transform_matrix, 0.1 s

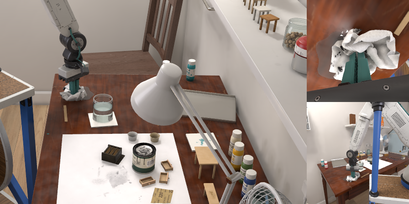R 386 408 14, 0 0 -100, 0 -100 0, 3. Camera 1640 -710 940, -53 69 -49, 77 64 6
matrix: 1.000 0.000 0.003 0.386 0.000 -1.000 0.002 0.408 0.003 -0.002 -1.000 0.014; gripper: 0.003

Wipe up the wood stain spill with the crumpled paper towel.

matrix: 1.000 0.000 0.000 0.367 0.000 -1.000 -0.001 0.444 0.000 0.001 -1.000 0.013
